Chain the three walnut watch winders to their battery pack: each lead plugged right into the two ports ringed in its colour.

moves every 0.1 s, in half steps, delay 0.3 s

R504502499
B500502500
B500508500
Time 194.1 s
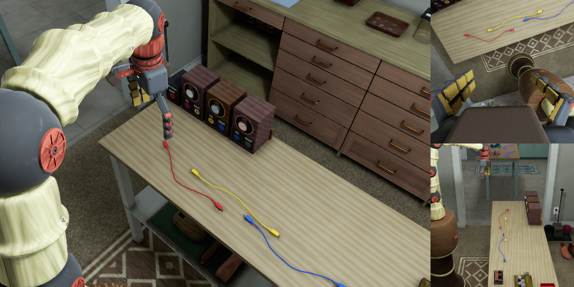C549 R465670415500600500555500416132e449578318

B501516500
B501524500
B501532500
B501538500
B502544500
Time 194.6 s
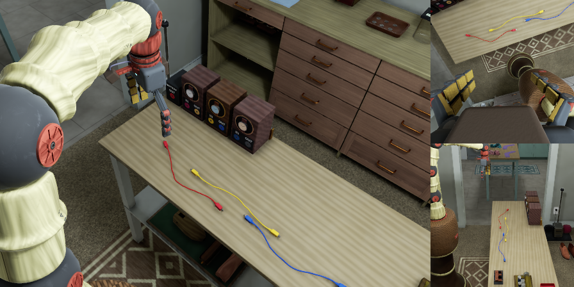C549 R463669418500600501555500416132e448578321

B502549500
B502553500
B502555500
B502556500
B502556500
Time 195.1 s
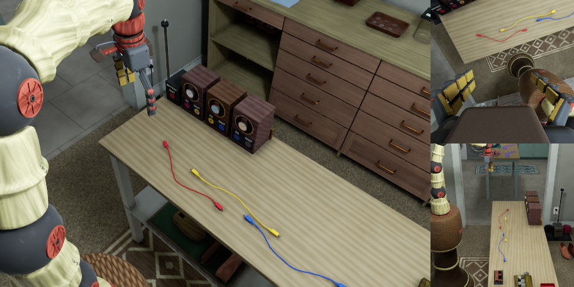C549 R452669437500600501555500416132e437578338

B502555500
B502553500
B502549500
B502543500
B502537500
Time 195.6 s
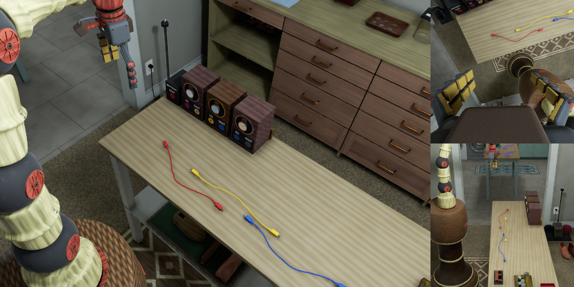C549 R437670462500600500555500416132e423578362

B501531500
B501523500
B500515500
hold
hold
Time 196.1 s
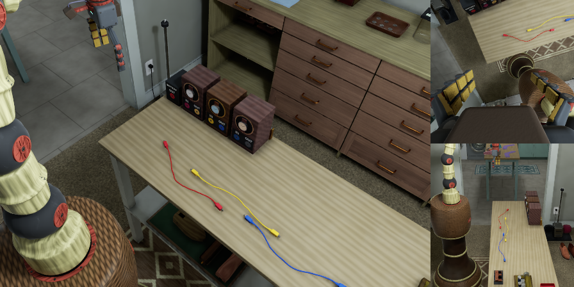C549 R427670479500600500555500416132e411578380

hold
hold
hold
hold
hold
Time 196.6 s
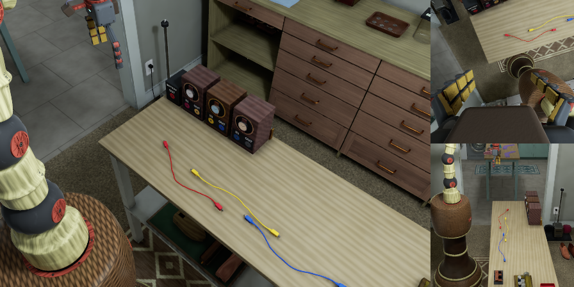C549 R426669480500600501555500416132e409578383

hold
hold
hold
hold
R511520501500492500460
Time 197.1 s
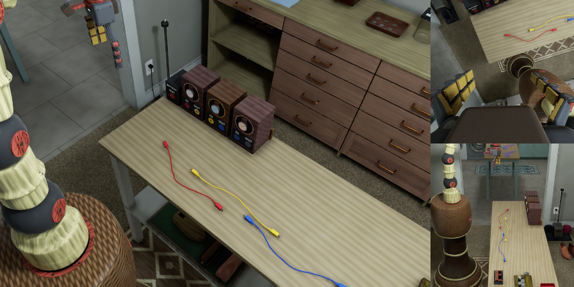C549 R425670481500600500555500416132e409578384

R518540503502484499460
R530568504503474497460
R534584505503468497500
R538596504503464497460
R539596506505462496460
R539598506505460496460
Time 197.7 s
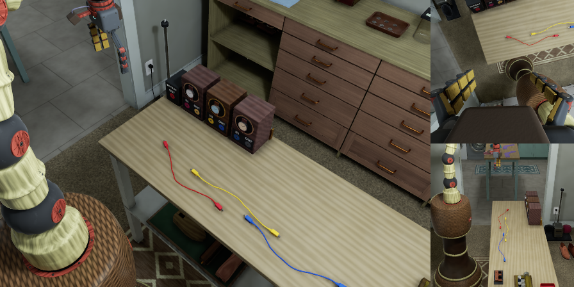C549 R428677481501600501563500423127e410579386

R539598506505460496460
R538596507506462498460
R538596507506462498460
R539596506506460498460
R538598507506460498463
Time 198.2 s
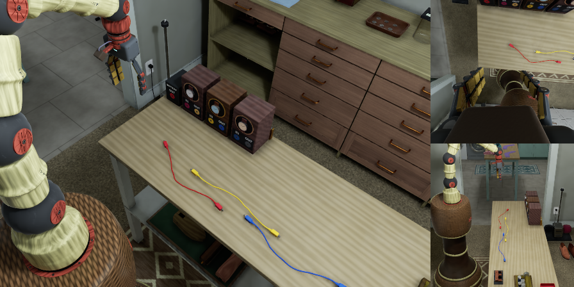C549 R437701483503600504586500448089e414583395

R539598506506462498500
R536598506506462498500
R538596507507462499500
R536598506506460500500
R539596506506460500500
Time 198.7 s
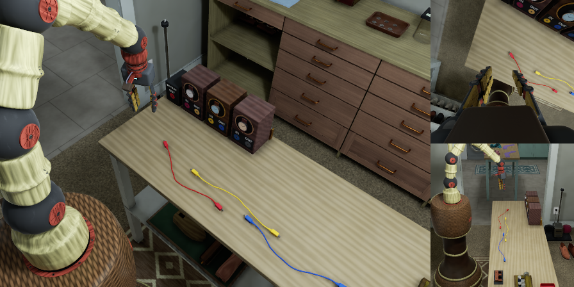C549 R446726485502600509598500480047e422590407

R539596506506462500500
R538596507506462500500
R535592507506464500500
R529574506506470500500
R521552503504480499500
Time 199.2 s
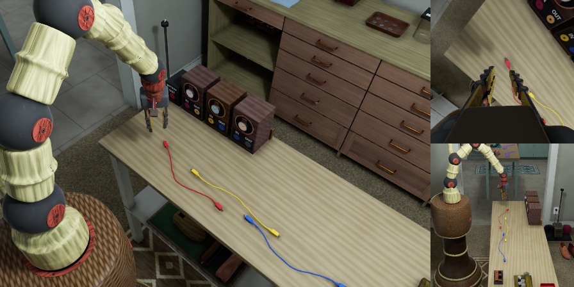C549 R455750486497599513599501515037e433602421

R513526502504490499500
hold
R503502500500500500500
hold
hold
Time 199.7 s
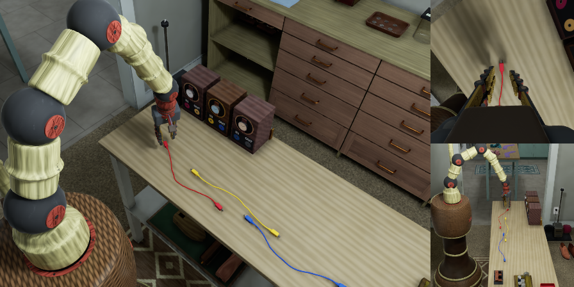C549 R461766488494598516593500537037e441613428

hold
hold
R504502499
R506504500
R506504500
hold
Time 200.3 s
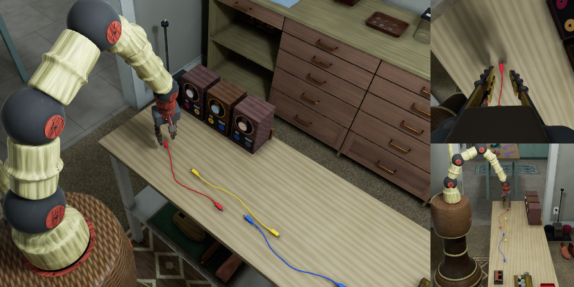C549 R461766488494599516593500537037e441613428

hold
R500516500500500500494
R497530500
R497542500
R500544500
R502540499
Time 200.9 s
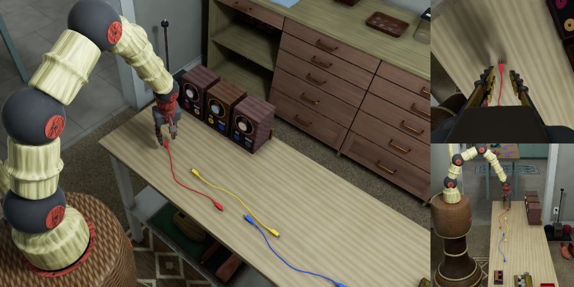C549 R461767488494599516593500537037e441614429

R502532499501500502465
R503522500
hold
R503504500
hold
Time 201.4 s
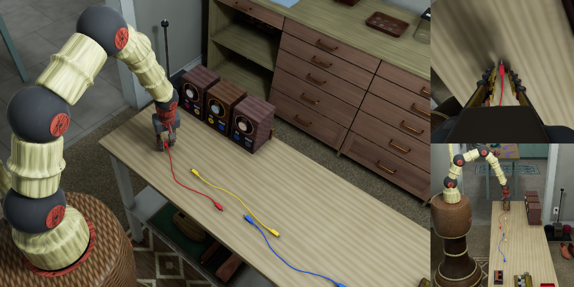C549 R461777488493599516593500537027e443620433

hold
R501484504500506500500
R496462511500512500500
R488442526500522500500
R478442535500532500500
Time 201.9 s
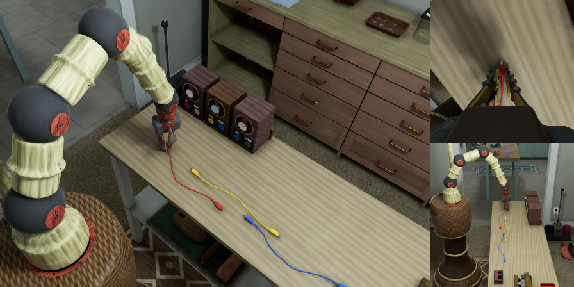C549 R461778488493598516593500537013e443621433

R471452552500538500500
R467470560500540500500
R462488567500540500500
R462496572501540502500
R466502574501540502500
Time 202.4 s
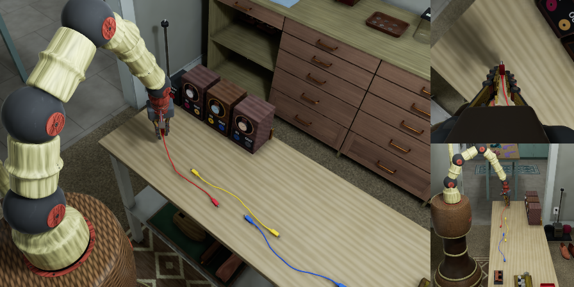C549 R456765495498598517599500516012e436613432

R474502577501540502500
R485504581501540502500
R495506583501540502500
R508510583502540499500
R517512581502540499500
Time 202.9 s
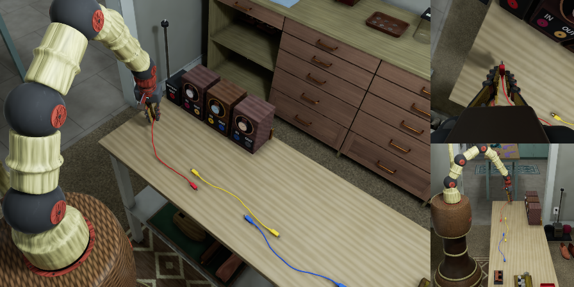C549 R447763513503599517598500481012e428616441

R528520576503540500500
R535526568503538500500
R537526552502528499500
R533518538502518499500
R521510519
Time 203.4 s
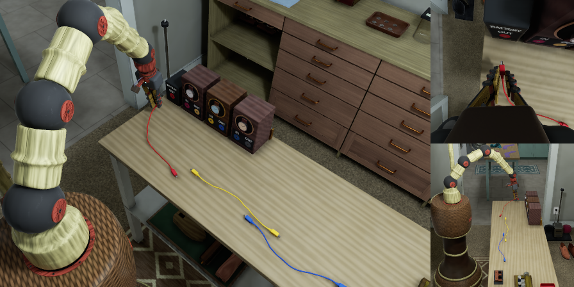C549 R448765534509599514585500448012e427628452

hold
R503502500
R502504499500502500500
R503504500
hold
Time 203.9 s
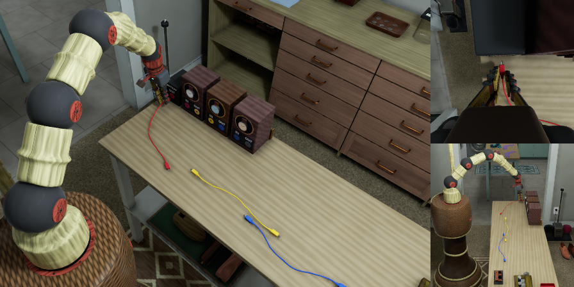C549 R454769543512598514577500436012e429636457

R504502502
R509500508
R514500517500498500500
R517500520
R517500520503500500500
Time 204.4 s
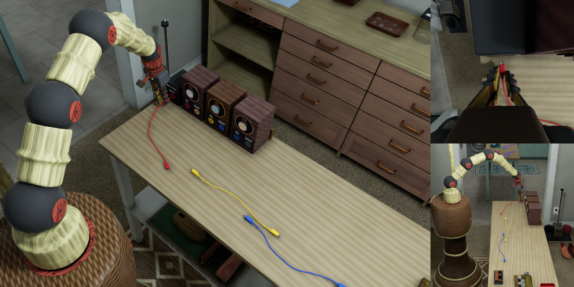C549 R454769543512598513576500435012e429636457

R518498518504500499500
R521496524506500498500
R525494529506500495500
R529494533509500495500
R527494532
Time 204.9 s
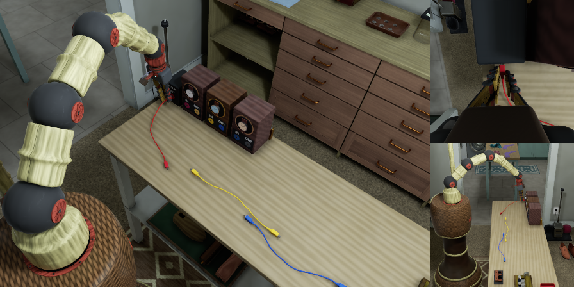C549 R456769546511598514576500436012e430639459

hold
R516496518506500495500
R509500511503500497500
R507502508
hold
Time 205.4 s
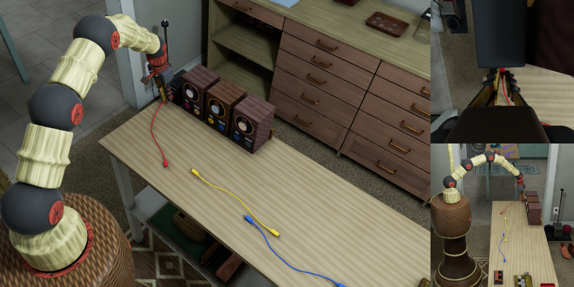C549 R457769547511599513577500436012e432641460

R509502508
hold
R509502508503502497510
R505504503502502499500
R504506499
R503506497
hold
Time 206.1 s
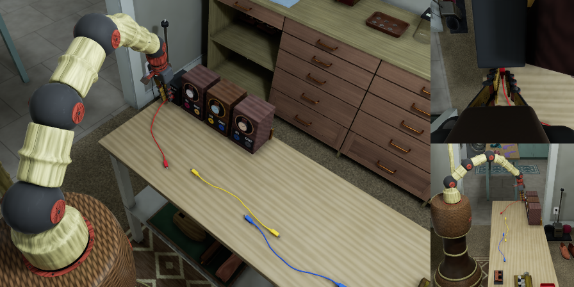C549 R457769547511598513577500436012e431640459

hold
R500500500500500500500
hold
hold
hold
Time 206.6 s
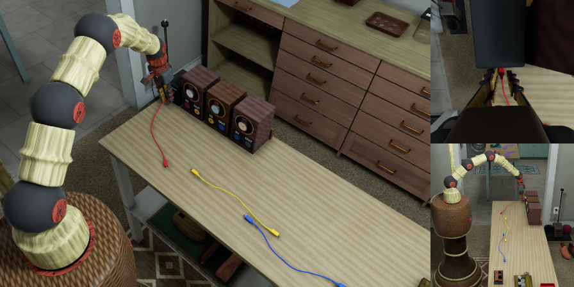C549 R457770547512598514576500435023e431639459

hold
R495486488500504500514
R485472476500512500500
R474462467500524500500
R473468463498534501500
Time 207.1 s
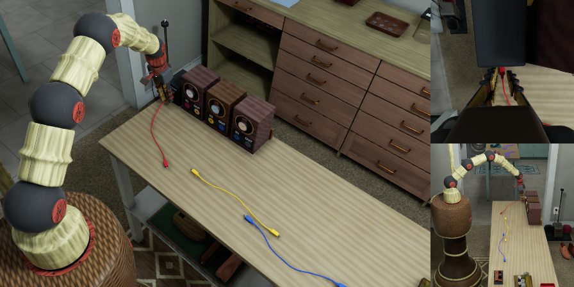C549 R457769547512598514576500435023e431639459

R480476462498538501500
R490486461498540501500
R498496457498540501500
R502500453500542500500
R506502452500540500500
